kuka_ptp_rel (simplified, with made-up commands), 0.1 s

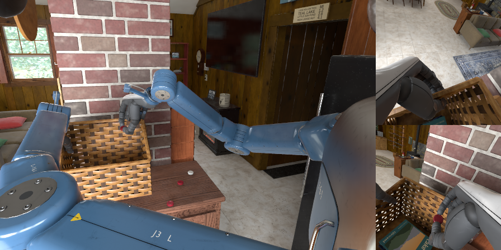R joints 59 40 -36 113 24 -102 76, 831 -294 304, 37 13 -92, 76 -61 22, 11, tips 25 42 155, 25 87 157, 9 63 93, -15 60 83, -31 58 76. L joints 86 4 -80 51 65 -56 105, 1021 -171 224, 15 -74 -66, -79 -49 36, 11, tips 21 -47 175, 30 -77 177, 6 -82 178, -18 -83 173, -39 -79 155. Torso joints 624. Camera 282 408 617, 35 -88 -32, -93 -37 2

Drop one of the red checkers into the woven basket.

R: PTP_REL {A1 -0.06, A2 -0.09, A3 -0.89, A4 -0.63, A5 -0.36, A6 1.11, A7 0.31}
R: GRIP(0.0)
L: PTP_REL {A1 0.01, A2 0.03, A3 -0.02, A4 0.10, A5 -0.04, A6 -0.02, A7 0.09}
L: GRIP(0.0)
